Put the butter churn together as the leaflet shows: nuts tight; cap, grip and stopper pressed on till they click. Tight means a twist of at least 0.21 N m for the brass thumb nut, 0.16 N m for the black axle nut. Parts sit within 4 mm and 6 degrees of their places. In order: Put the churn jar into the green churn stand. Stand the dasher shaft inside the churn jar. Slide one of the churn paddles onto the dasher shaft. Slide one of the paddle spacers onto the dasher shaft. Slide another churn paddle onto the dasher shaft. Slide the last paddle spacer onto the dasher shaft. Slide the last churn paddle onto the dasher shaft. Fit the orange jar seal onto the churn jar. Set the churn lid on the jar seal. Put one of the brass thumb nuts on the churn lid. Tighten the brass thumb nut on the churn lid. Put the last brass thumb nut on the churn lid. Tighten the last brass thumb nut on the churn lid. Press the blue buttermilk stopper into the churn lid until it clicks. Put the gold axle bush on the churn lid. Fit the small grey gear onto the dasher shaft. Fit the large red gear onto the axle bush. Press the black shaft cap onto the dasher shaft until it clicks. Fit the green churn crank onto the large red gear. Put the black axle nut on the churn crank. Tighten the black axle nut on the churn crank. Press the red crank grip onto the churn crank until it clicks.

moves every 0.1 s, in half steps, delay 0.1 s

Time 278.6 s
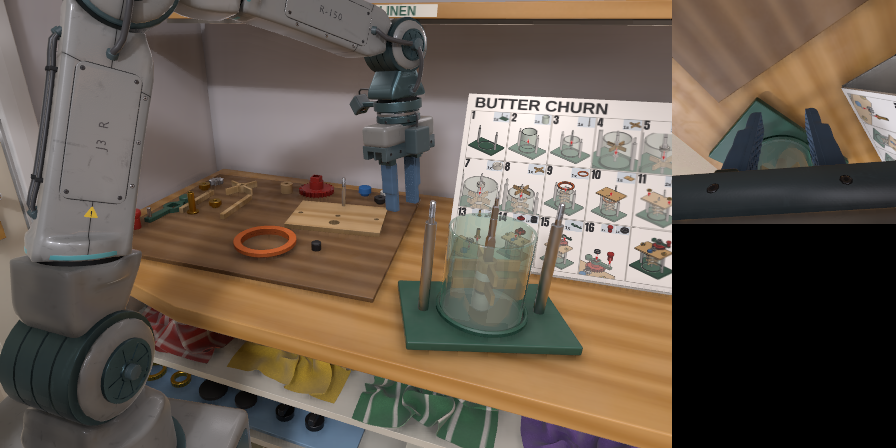C524 R523572418511599494569497572037e446493373

R508550572501462492500
R511542577501462490500
R511534582502462488500
R512528584502460488500
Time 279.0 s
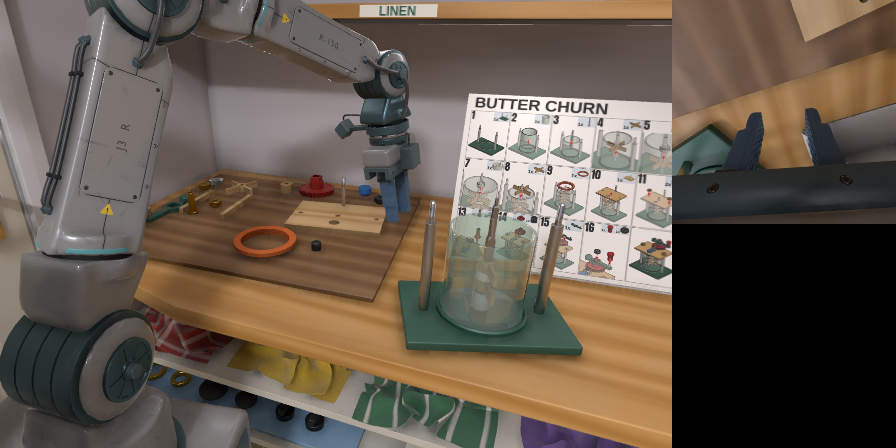C524 R525581434519598498547493588037e449497382

R512522586504462487500
R509516587504462487500
R507510589502462486500
R507508589502462486500
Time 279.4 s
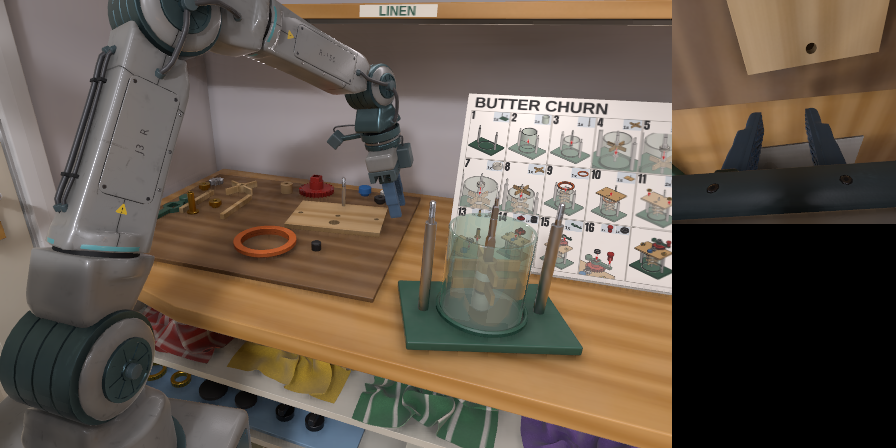C524 R527585452527596506520488597037e451501390

R506506590502462486500
R504504590502462488500
R502502591499462489500e509530543
R500502590497462489500
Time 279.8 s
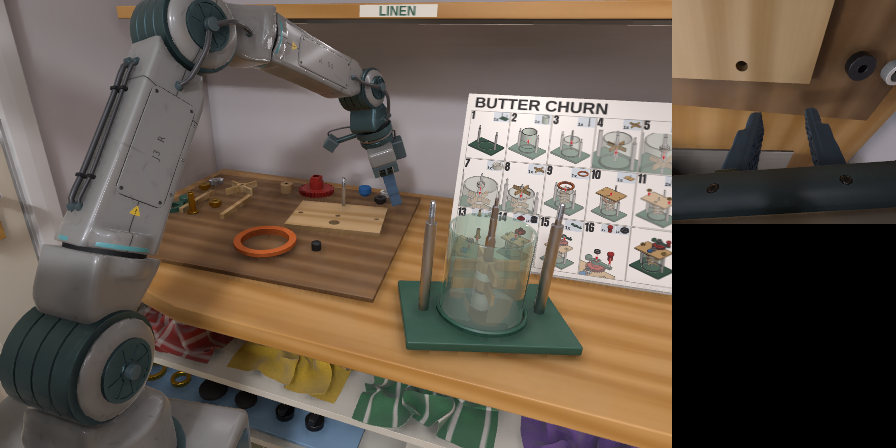C524 R528586470533593514492487599037e453507397

R497502592494462492500
R497502587491462495500
R497502581488464498500
R493502573487468500500
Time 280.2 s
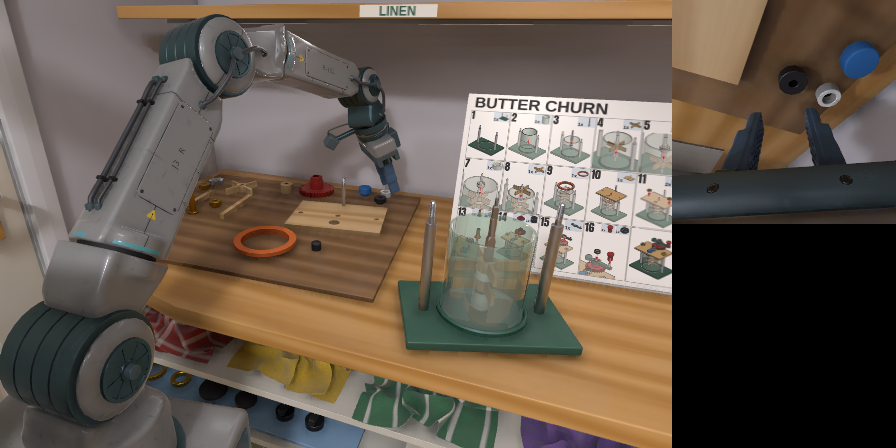C524 R527586488532593517466494594037e458517407

R495502555489476503500
R496504537491484503500
R498500518496492501500
hold
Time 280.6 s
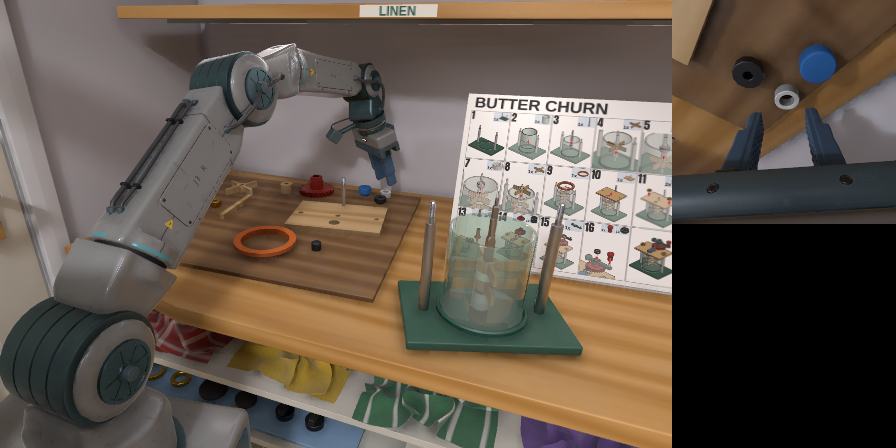C524 R526587497529595515454500589037e462526414

hold
hold
R498522499
R498540499
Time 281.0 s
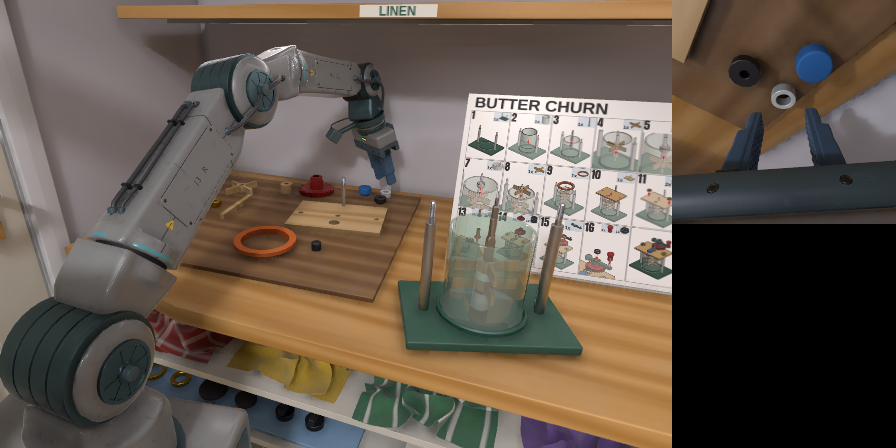C524 R526589497529595515454500589037e462526413

R498542499
R500530500
R500516500500498500500
hold
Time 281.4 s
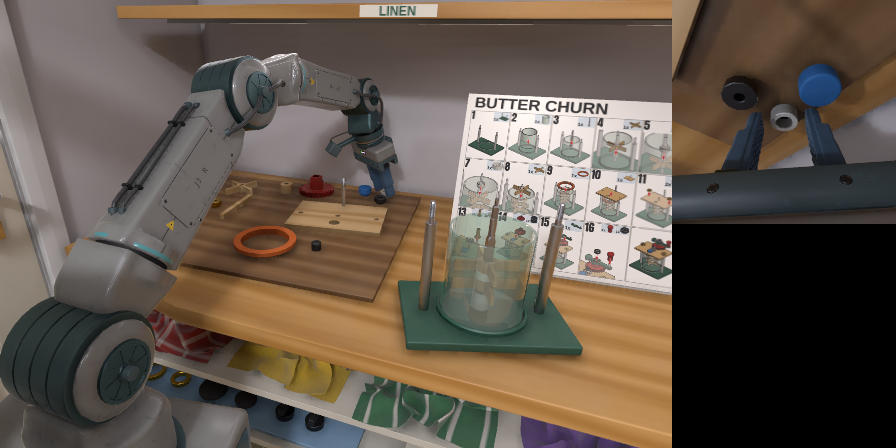C524 R526595497529595515453500589037e462526414

hold
R501498498500500500463
hold
hold
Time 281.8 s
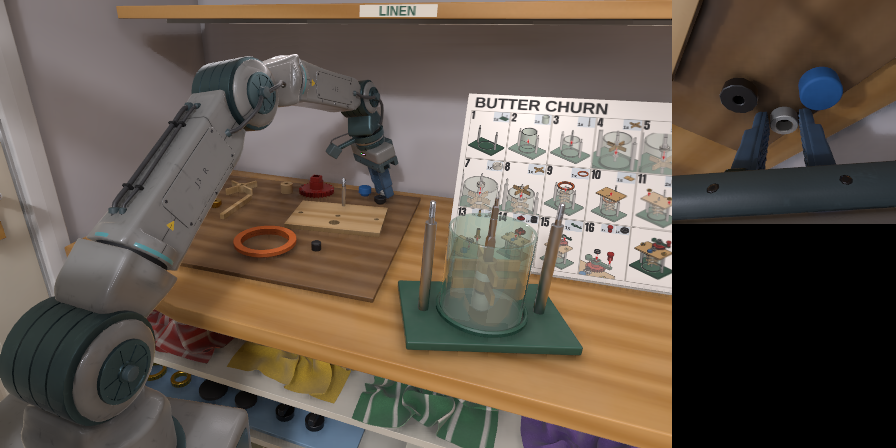C524 R526595497529595515453500588024e462526414

hold
R500498500
R500486500
R500472500
R500466500
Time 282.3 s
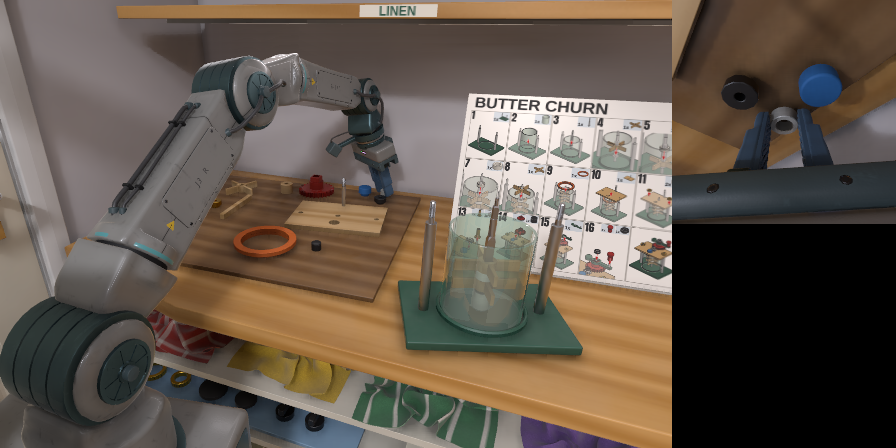C524 R526592497529595515453500588024e462526414

R500472500
R500484500
hold
hold
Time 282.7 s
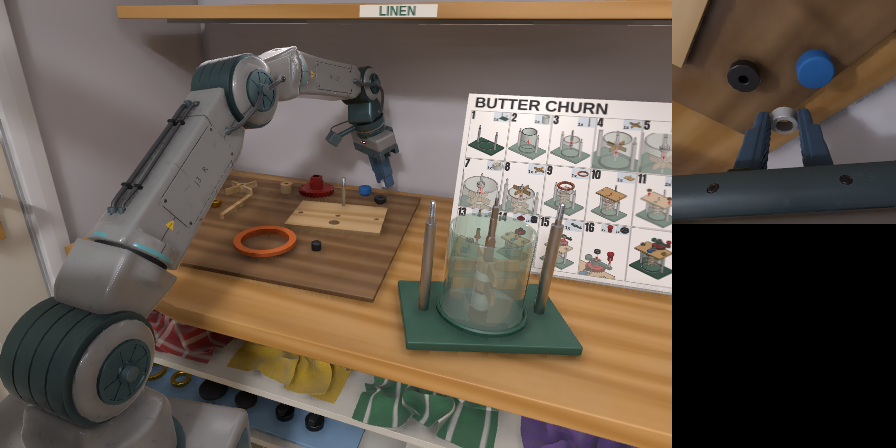C524 R526588497529595515453500588024e462525413

hold
R513498481500510500500
R526496460500520500500
R536498436500530500500
R536502421500536500500
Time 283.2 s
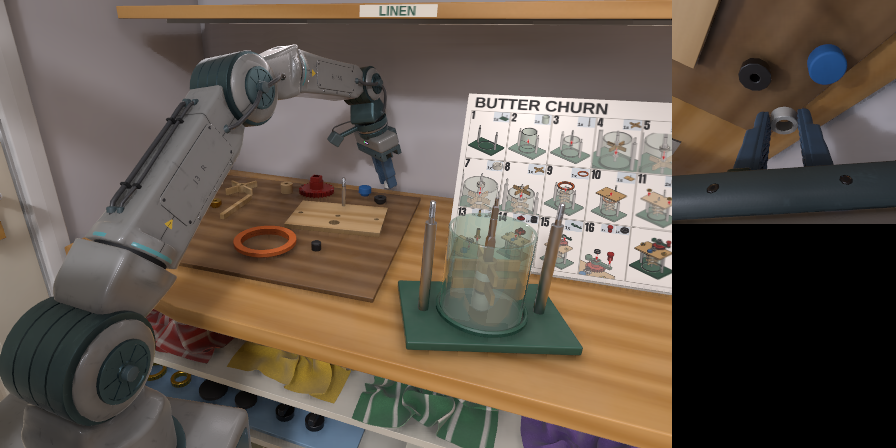C524 R529588491530595513461500592024e462522411

R529506411500540500500e483466475
R518506407500540500500
R501506408500540500500
R491502406500540500500
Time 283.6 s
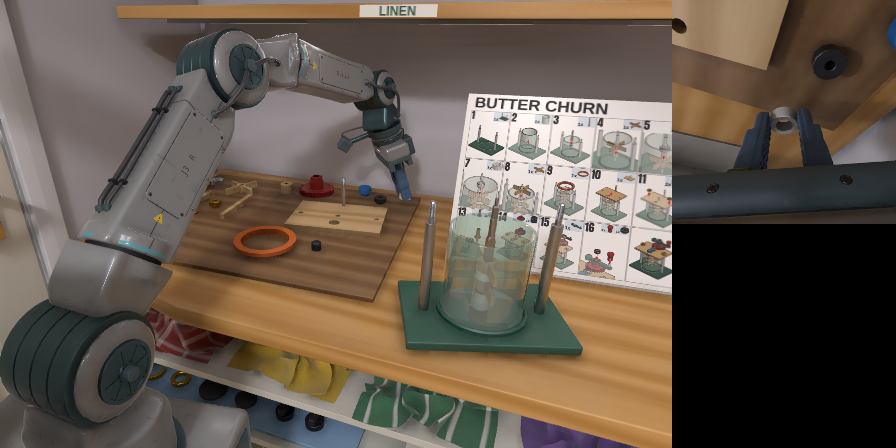C524 R535589473532595504488500599024e458515405

R480498407500540500500
R470494410498540499500
R463490412497540501500
R460484415499538502500
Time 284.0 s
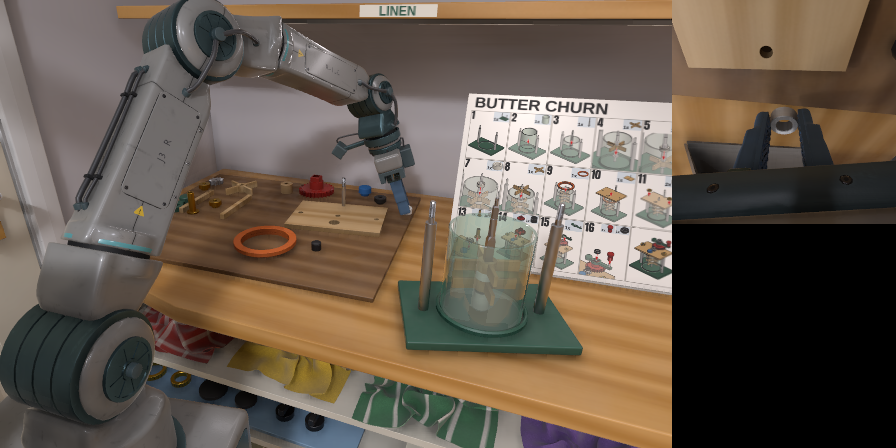C524 R530589455532594495517499599024e451506397

R458478417500538500500
R457474419500540500500e459466457
R459470419497540501500
R461466420497540501500
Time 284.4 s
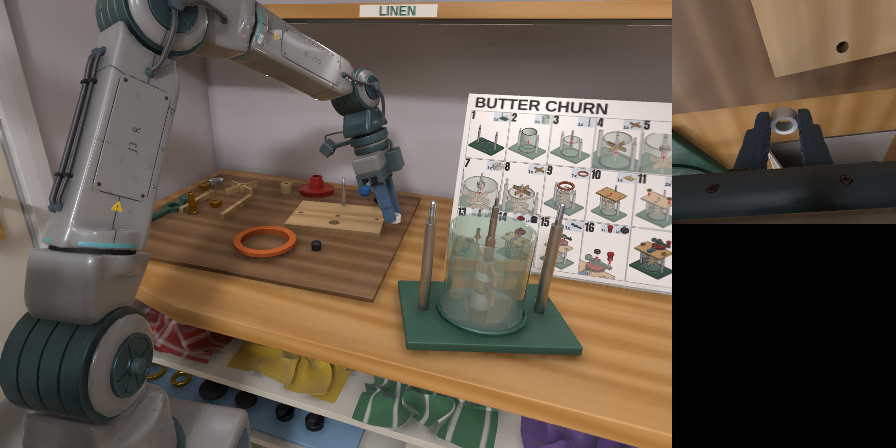C524 R521584435529595485547499588024e443498387

R467460422499540502500
R472456424500540500500
R483450423500540500500
R491446424497540501500
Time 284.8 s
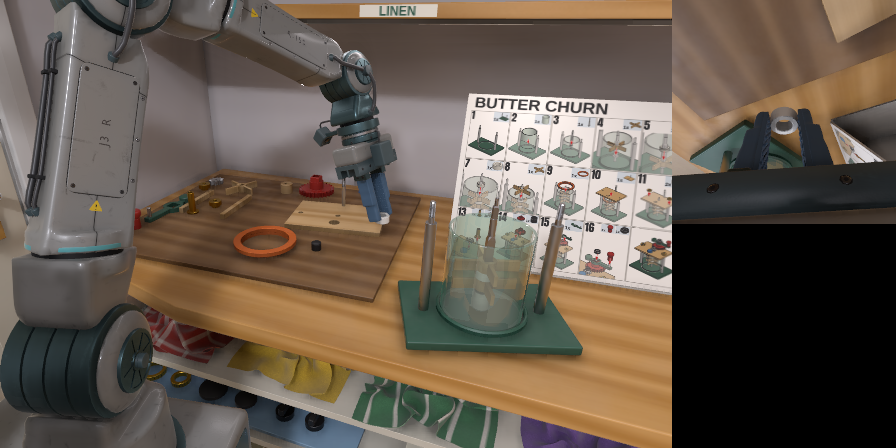C524 R515576421524595479567499574024e439493375

R505444426497540501500
R519444430498540499500
R534444435500540500500
R545446441500540500500
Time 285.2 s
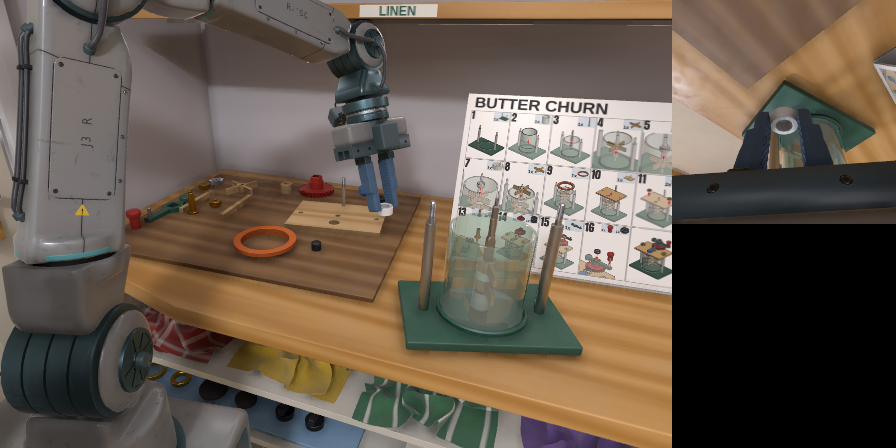C524 R517565406517595473585500552024e440491368

R555452447500540500500
R560456452498540499500
R567460457500540500500
R570464460500538500500
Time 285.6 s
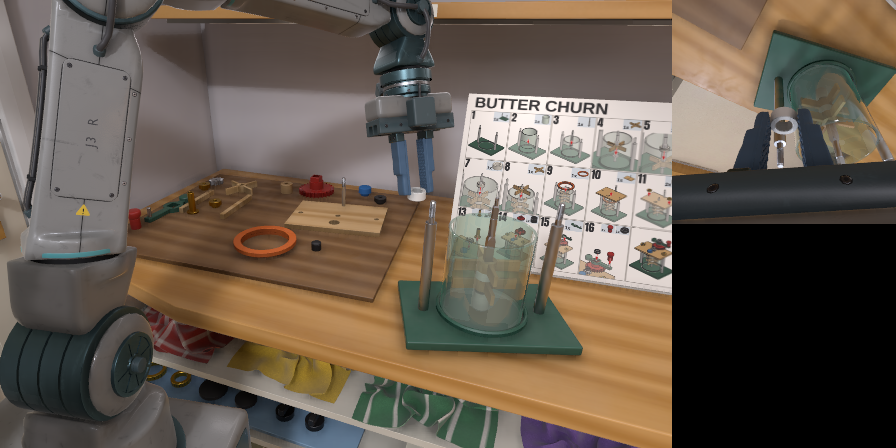C524 R530554394507595469597500522024e447494375

R571470464500536500500e562536554
R567476469498534499500
R556484478498528499500
R539490483500520500500
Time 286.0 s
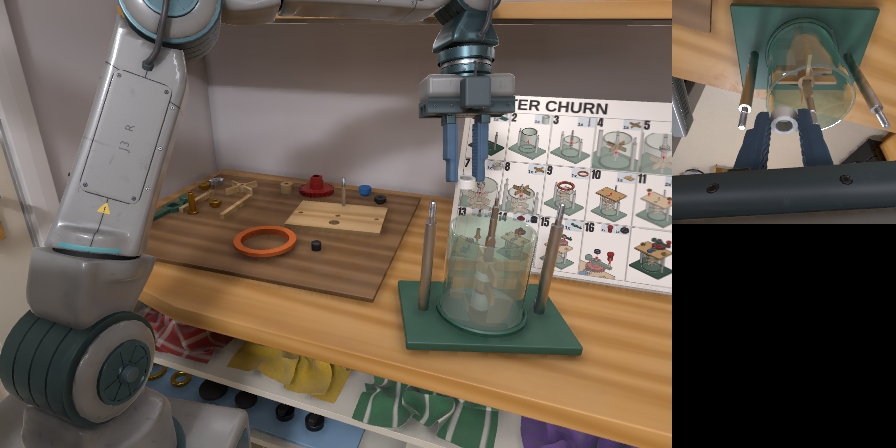C524 R543549389500595467600500501024e460501384

R520494492
R507498498
hold
hold
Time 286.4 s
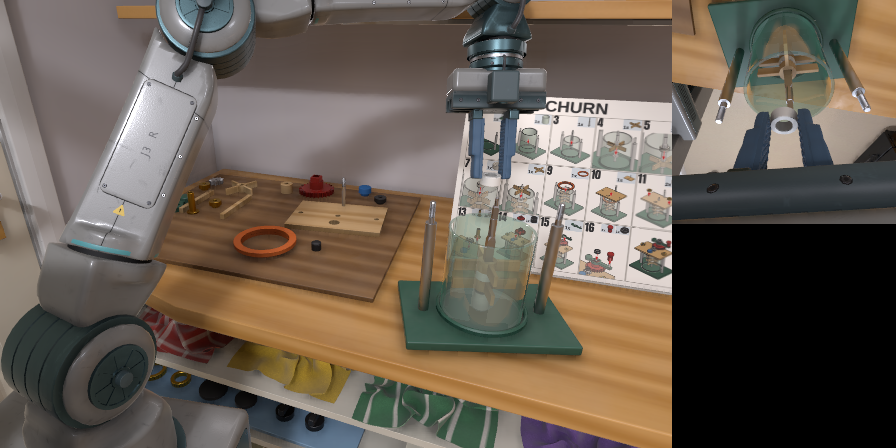C524 R547548387498595468600500495024e463503385

R503506484
R506512470499500497500
R506520470
R504524487
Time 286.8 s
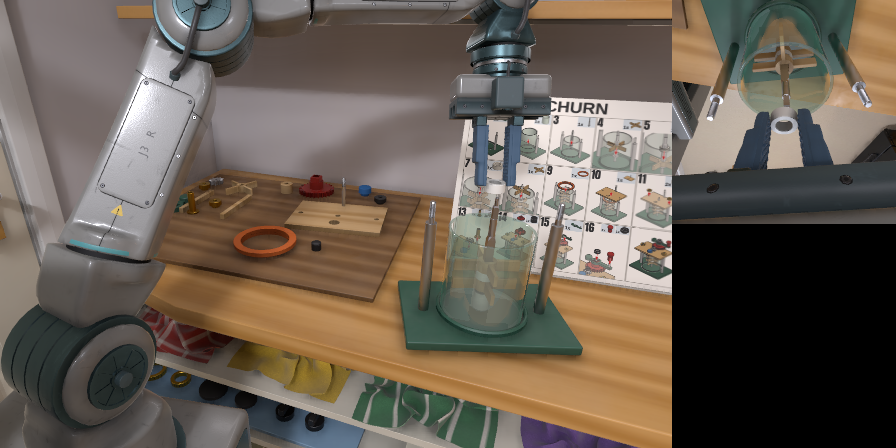C524 R548551382499595467600499495024e462502383

R503530497
R501536498
R500540500
R499544502
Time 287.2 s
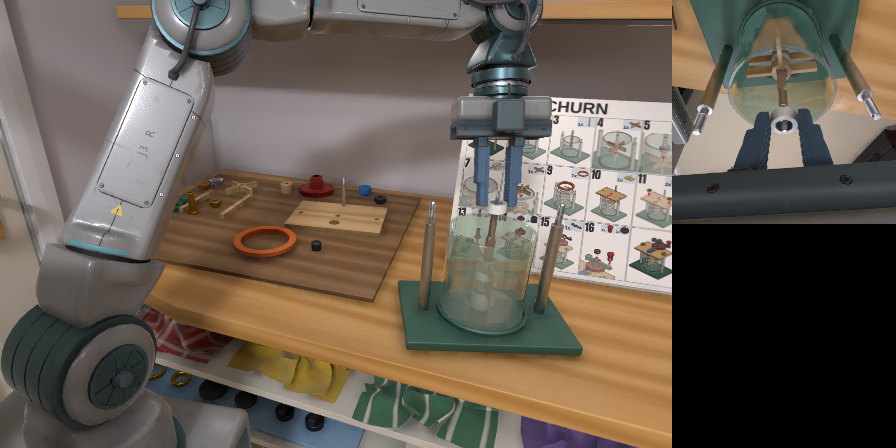C524 R548559382499594467600499495024e462502384

R499542502
R500540500
R500540500
R500542500
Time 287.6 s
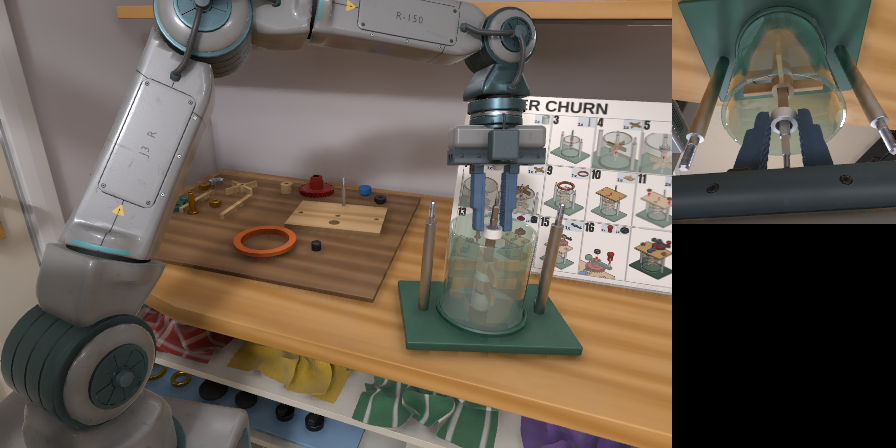C524 R548568382499594467600499494024e462503385

R502538501
R500534500
R500520500
R500508500
